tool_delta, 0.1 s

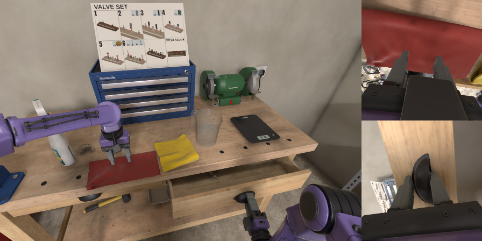R 282 666 384, 0 -6 100, -1 100 6, 33. L -234 499 451, 0 100 0, 97 0 24, 50. Base. Head 10 35. Camera 1436, 0 57 82, 100 0 0

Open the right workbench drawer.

R504493477500500500490 L498499499500500500500 B500500500
